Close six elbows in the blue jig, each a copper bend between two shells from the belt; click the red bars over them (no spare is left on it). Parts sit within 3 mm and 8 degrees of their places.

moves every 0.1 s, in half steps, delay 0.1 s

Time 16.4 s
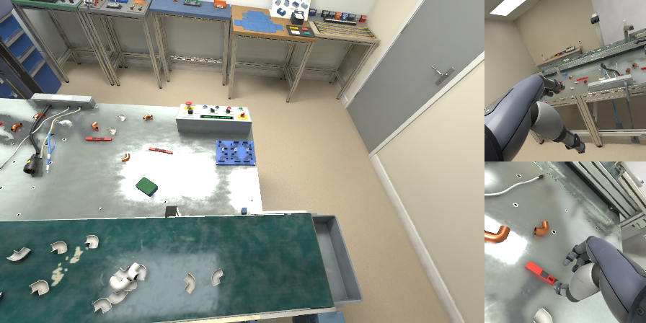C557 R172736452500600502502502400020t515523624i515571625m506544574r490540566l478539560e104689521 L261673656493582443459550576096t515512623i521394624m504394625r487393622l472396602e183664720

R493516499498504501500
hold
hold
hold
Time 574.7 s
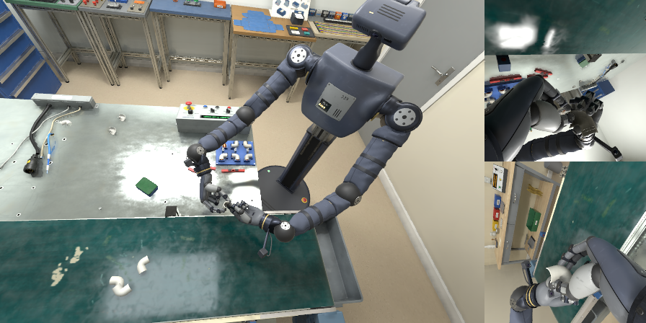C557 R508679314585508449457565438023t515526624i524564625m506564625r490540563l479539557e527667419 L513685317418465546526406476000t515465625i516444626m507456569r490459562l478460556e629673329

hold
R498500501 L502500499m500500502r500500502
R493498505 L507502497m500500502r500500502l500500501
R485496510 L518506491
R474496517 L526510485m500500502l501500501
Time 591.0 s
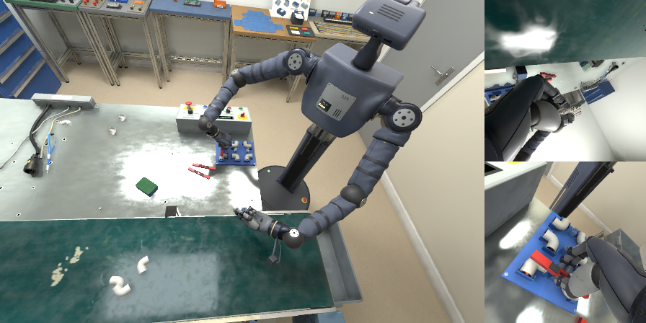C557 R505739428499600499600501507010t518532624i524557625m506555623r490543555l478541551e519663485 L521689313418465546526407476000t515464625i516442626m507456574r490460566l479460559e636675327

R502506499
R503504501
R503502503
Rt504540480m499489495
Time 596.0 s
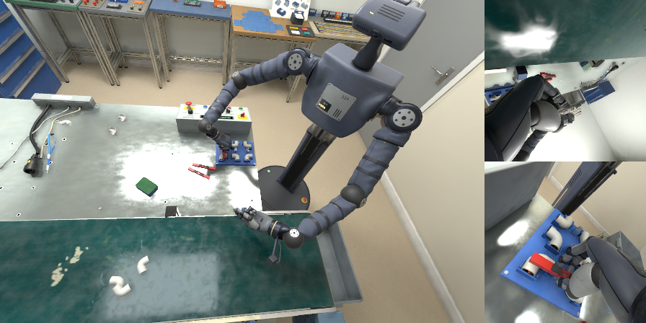C557 R505743429501600496600499509010t515531624i527555625m504557623r490543555l478541551e520665484 L521689313418465546526407476000t515464625i516442626m507456574r490460566l479460559e636675327

hold
hold
R499490498
hold
hold
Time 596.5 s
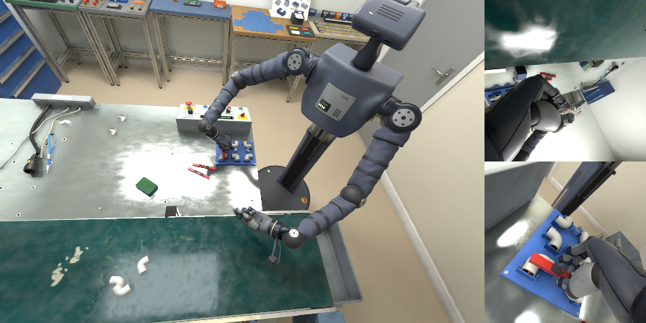C557 R505743429501600496600499509010t515532624i527556625m504557623r490543555l478541551e520665484 L521689313418465546526406476000t515464625i516442626m507456574r490460566l479460559e636675327

R499492498500508500500
R499496498500514500500t504531487i494485494m501487494
Rt501511497i498495498m501495498
Rt501499500i501501500m500501500
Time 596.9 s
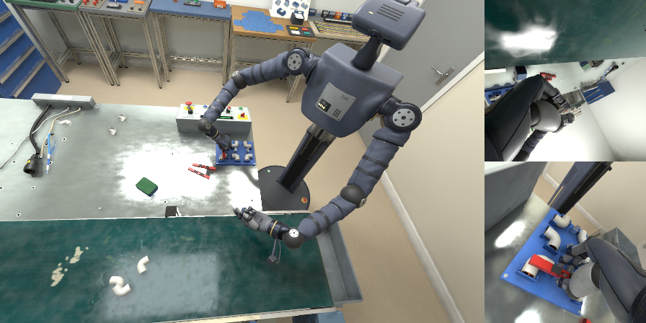C557 R505743429502600496600498503010t514531624i525555625m504557624r490543555l478541551e520665484 L521689313418465546526406476000t515464625i516442626m507456574r490460566l479460559e636675327

Rt501498500i502503500m499502500
Rt501498500i501504500m499503500
Rt500496499i500504499m499503499
Rt500494500i499510500m501510500r500498504l500500503
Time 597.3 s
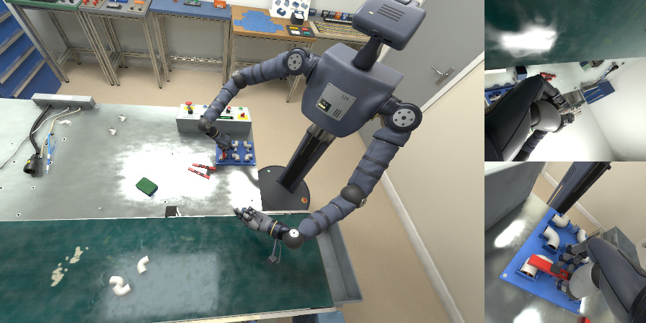C557 R505742428501600496600499503017t515529624i527559625m503561624r490543555l478541551e520665485 L521689313418465546526407476000t515464625i516442626m507456574r490460566l479460559e636675327

Rm502509501l500499503
Rt501498501i498506501m503504502r500498507l501498506
Ri497502501m502500501r500500504l500499503
Ri498501500r500500502l500500503
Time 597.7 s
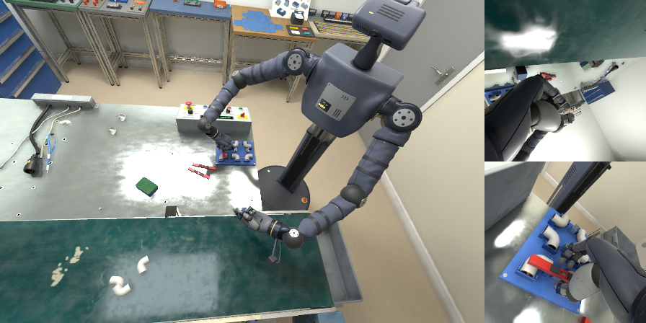C557 R505742428501600496600499503031t515523624i526569625m506569625r490541562l479540556e520665485 L521689313418465546526407476000t515464625i516442626m507456574r490460566l479460559e636675327

Rr500500502l500500502
hold
Rr500500502
R500496500500502500500i500501500m500501500r500500502l501500501
R499478498500508500500
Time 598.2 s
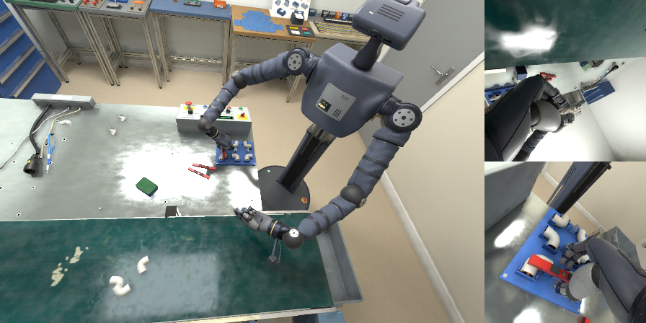C557 R505742428501600496600499503031t515524625i524569625m506569625r490541565l478540558e520665485 L521689313418465546526407476000t515464625i516442626m507456574r490460566l479460559e636675327

R493458492501516502500m500501500r500499501
R480456478501538502500
R469466461500562500500
R462478453502572499500
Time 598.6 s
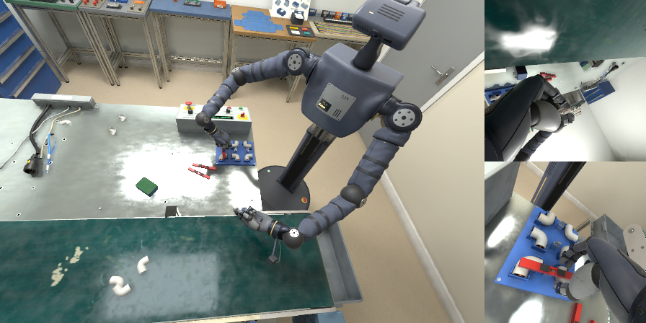C557 R502734425499600496598500481031t515524625i524570625m506570625r490540566l479540559e520662487 L521689313418465546526407476000t515464625i516442626m507456574r490460566l479460559e636675327

R458486448502572499500
R455490447500572500500
R457494446500574500500
R457498446500574500500
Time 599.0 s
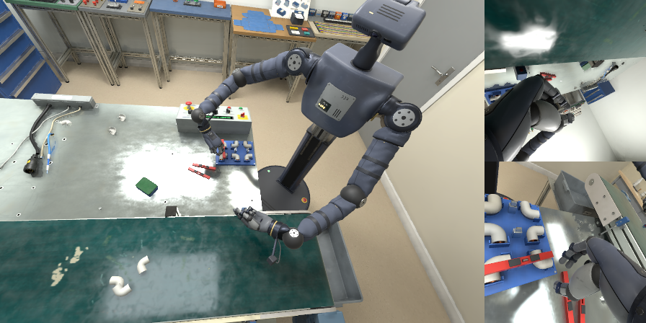C557 R493731413499600498573499431031t515524625i524570625m506570625r490540566l479540559e520664487 L521689313418465546526407476000t515464625i516442626m507456574r490460566l479460559e636675327

R457504446500572500500
R456512449501572502500
R456518449501574502500
R460524449500574500500
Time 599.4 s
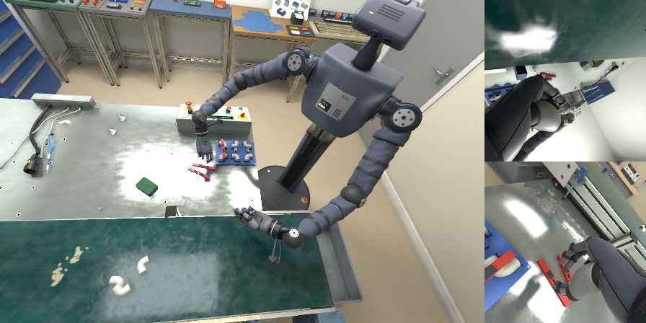C557 R483733402499600500525500403031t515524625i524570625m506570625r490540566l479540559e522667485 L521689313418465546526407476000t515464625i516442626m507456574r490460566l479460559e636675327

R462530453500572500500
R468532459499564503500
R473530466499554503500
R481524475501540502500
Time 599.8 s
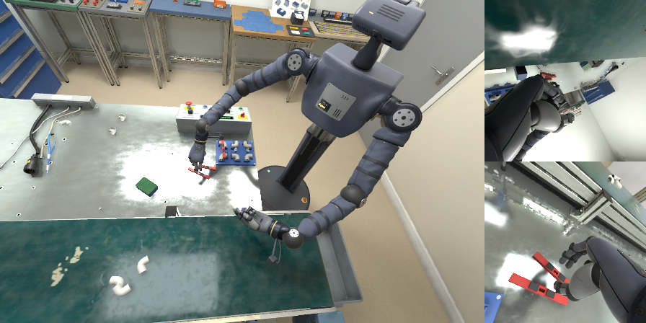C557 R475739392500600500474500403031t515524625i524570625m506570625r490540566l479540559e525673479 L521689313418465546526407476000t515464625i516442626m507456574r490460566l479460559e636675327

R490514485501524502500
R495506493501512502500
hold
hold
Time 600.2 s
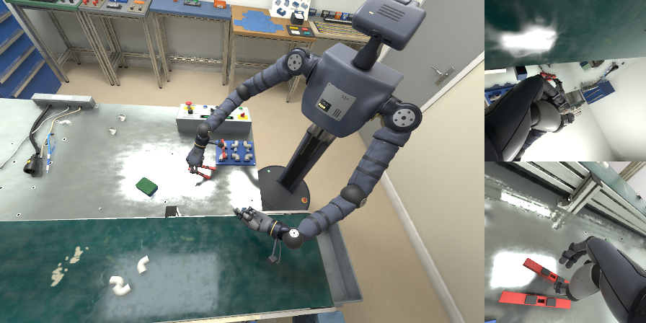C557 R473742389500600500458500409031t515524625i524570625m506570625r490540566l479540559e527676475 L521689313418465546526407476000t515464625i516442626m507456574r490460566l479460559e636675327

hold
R503506501500498500500
R504514500
R504528500500498500500
R502540499
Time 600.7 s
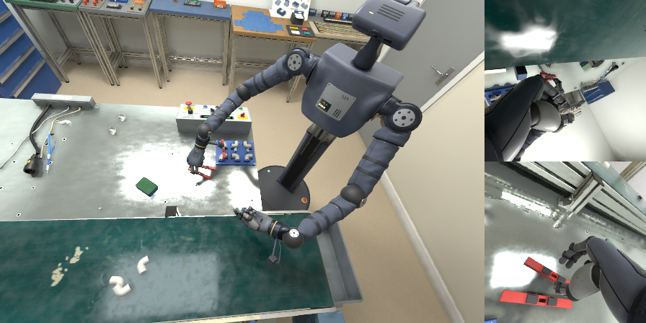C557 R473743389500600500459500409031t515524625i524570625m506570625r490540566l479540559e527676474 L521689313418465546526407476000t515464625i516442626m507456574r490460566l479460559e636675327

R500534500
R500522500
R500514500
R500510500t500505500i500496500m500496500
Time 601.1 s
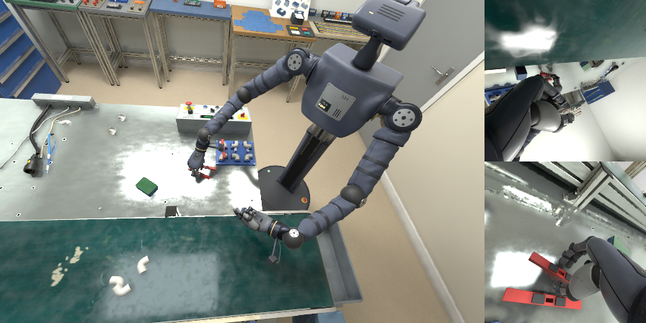C557 R473750389500600500459500409031t515524625i524570625m506570625r490540566l479540559e528678472 L521689313418465546526407476000t515464625i516442626m507456574r490460566l479460559e636675327

R500506500t500506500i500495500m500495500
Rt500506500i500495500m500495500
R500502500t500505500i500495500m500495500
Rt500505500i500495500m500495500
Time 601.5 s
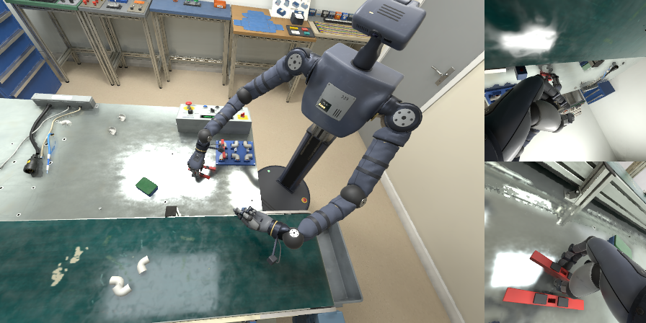C557 R473752389500600500459500409022t515529625i524565625m506565625r490540566l479540559e528679471 L521689313418465546526407476000t515464625i516442626m507456574r490460566l479460559e636675327

Rt500506500i500495500m500495500
Rt500506500i500495500m500494500
Rt500502499i500494500m500499500
R500500500t501517494i498493497m500493496r500500499
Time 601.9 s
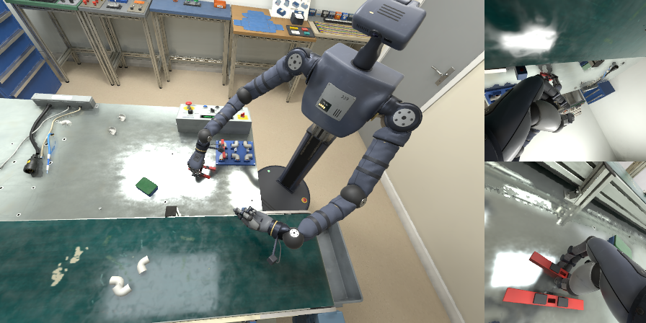C557 R473751389500600500459500409014t515532626i524560626m506560626r490540566l479540559e528678471 L521689313418465546526407476000t515464625i516442626m507456574r490460566l479460559e636675327

R503480501502502499500t503532486i497487494m499486492r500500497l500500498
R510454503504504499500t506543477i496481491m499481489
R527428504509514494500t506541478r500500497l501500497
R551412510517524489500i496480491r500500497
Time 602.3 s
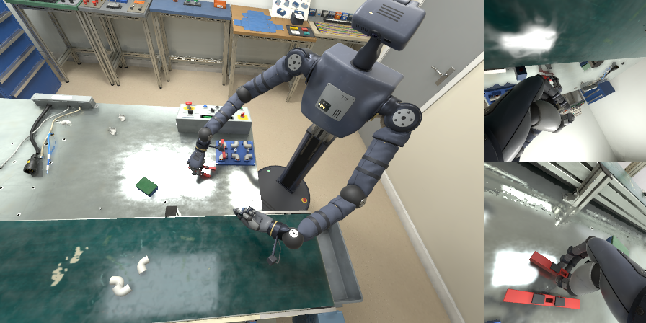C557 R474747389500600501458501409010t515534624i524559625m504559625r490540564l479540557e528677473 L521689313418465546526407476000t515464625i516442626m507456574r490460566l479460559e636675327

R567408516521530487500r500500497l500500498
R575416526522534489500t504540478m505483491r500500497l500500498
R585434539519538494500
R592452551516542498500r500501497l500501498
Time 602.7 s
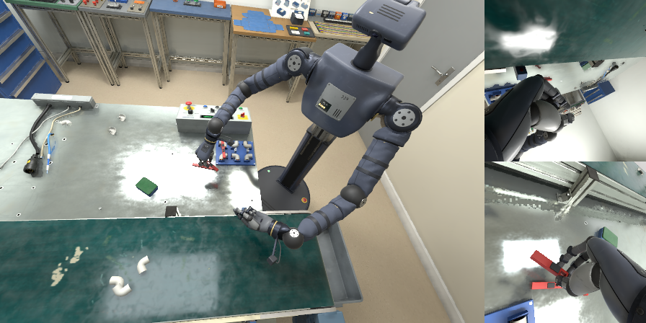C557 R488728394510599513440517422009t516534624i525559625m500557624r490540560l479540555e528675480 L521689313418465546526407476000t515464625i516442626m507456574r490460566l479460559e636675327

R595476565512546504500
R592498577506552509500
R585518587497556514500t503540478i494479490r499501499l500501498
R575532590492556518500e594502578
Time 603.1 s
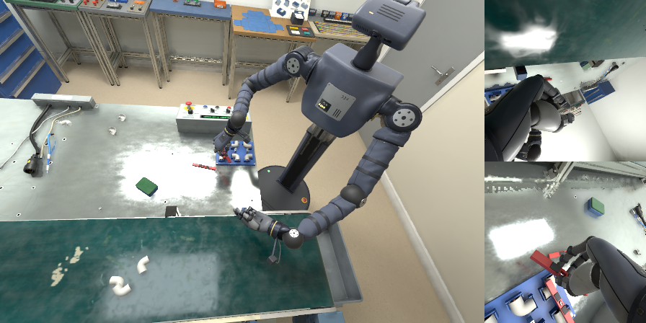C557 R508722408512598516416519449009t516534624i525559625m500557624r491541557l479541553e538677492 L521689313418465546526407476000t515464625i516442626m507456574r490460566l479460559e636675327

R562540585488552518500e598496573
R549542573485546517500t500538480i504476490r500502499e597492560
R532534552488532513500t497537480i504475489e574494539
R519522531494518507500t495536480m504486492e545496521
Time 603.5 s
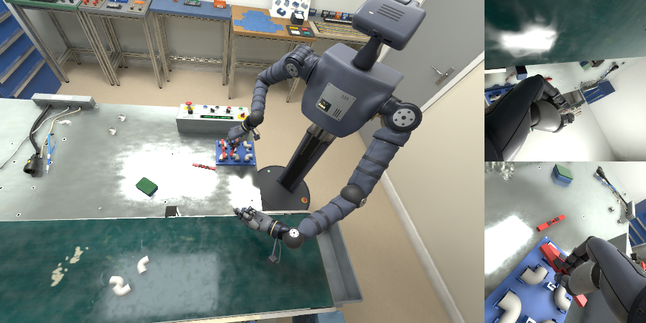C557 R521729425503600503401504485006t520537623i515562625m501554623r490542556l478542551e559676508 L521689313418465546526407476000t515464625i516442626m507456574r490460566l479460559e636675327

R508512514499510503500e520498507
Rt495538480i496477490e507500501
Ri495481492m497481491
Rt508537481i495485493m496479489
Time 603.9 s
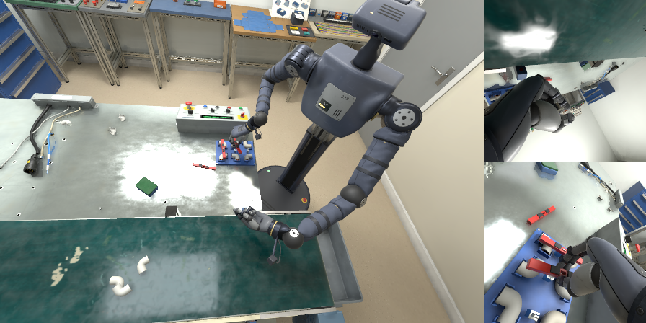C557 R523732429500600500400500494008t508536623i525556624m509561626r490543556l478542551e565676510 L521689313418465546526407476000t515464625i516442626m507456574r490460566l479460559e636675327

R500498500t519534484i496490495m498475486
R489496500t522536483i497489494m505473483
R473494498501500502500
R447488498504500505500t520536482i497486493m500475486
